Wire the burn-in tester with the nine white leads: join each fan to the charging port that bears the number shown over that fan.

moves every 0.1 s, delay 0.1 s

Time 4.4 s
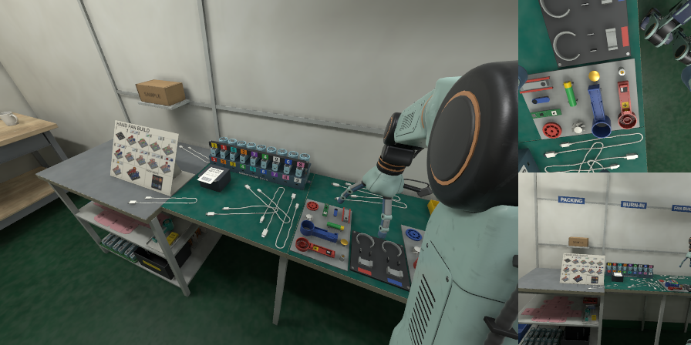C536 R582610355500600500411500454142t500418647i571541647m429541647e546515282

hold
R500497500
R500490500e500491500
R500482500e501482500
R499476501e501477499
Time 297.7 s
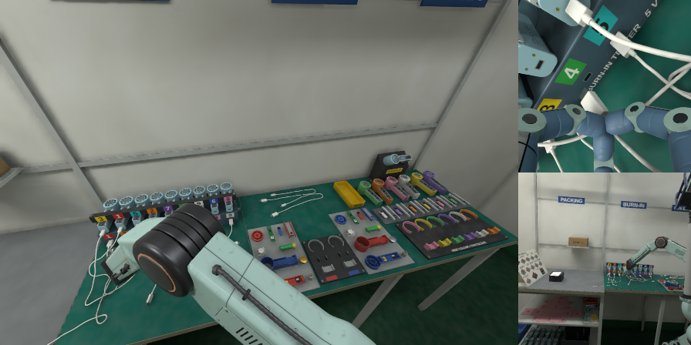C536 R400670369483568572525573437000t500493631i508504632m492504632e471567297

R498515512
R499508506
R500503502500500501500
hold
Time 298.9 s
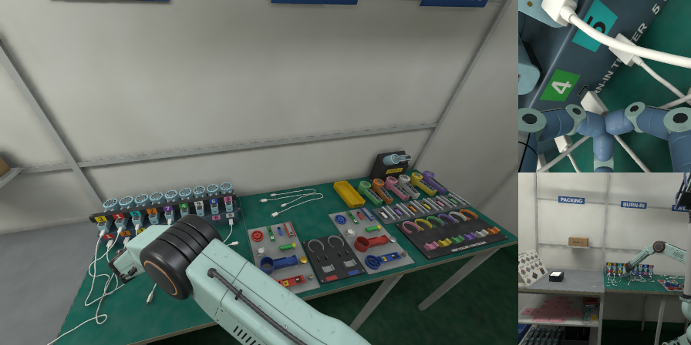C536 R398676375482565574522576439000t500493631i508504632m492504632e468577300

R499501501500500501500
R498502502
R498502503
R499501503
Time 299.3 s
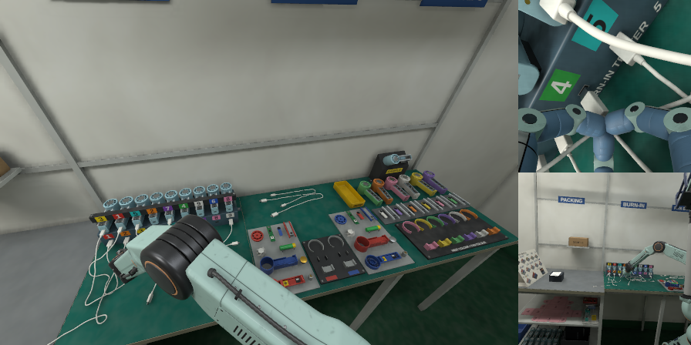C536 R398676375482565574521576439000t500493631i508504632m492504632e468577300

hold
R500499503
R500499504
R500500504
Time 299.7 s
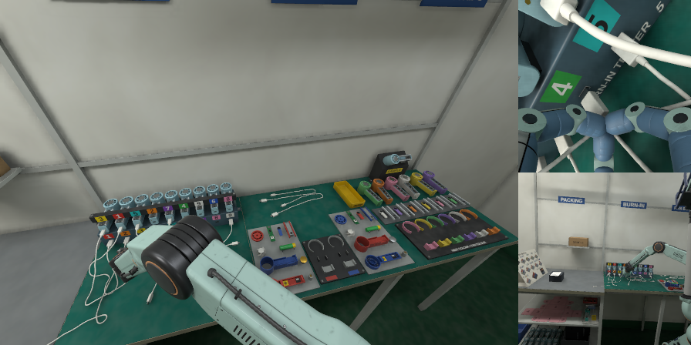C536 R398676376482565574521576439000t500494631i508504632m492504632e468578301

R499500504
Rt500504498i491495494m508496494
hold
hold
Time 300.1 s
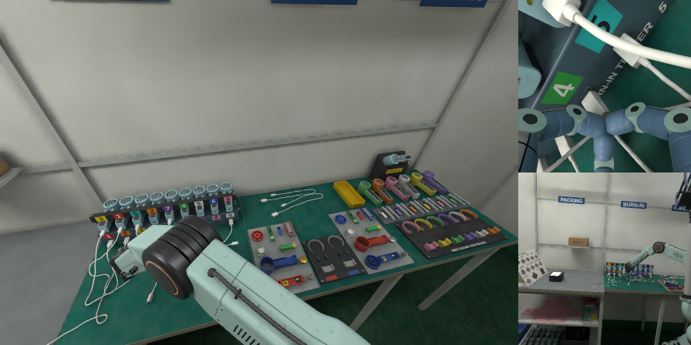C536 R397676376482565574521576438000t500494631i508504632m492504632e468578301

R500500505t500505497i490494492m510494493
R499500507t500508495i487492489m513493490
R499500508i486492489
R499500509500500500500m514492489
R499500509
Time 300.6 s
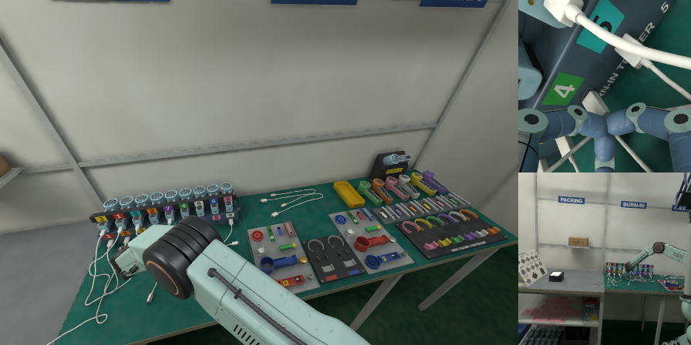C536 R397676377482565574521576438000t500495630i508505632m492505632e468579302

R499500508
R499500510
R498501511
hold
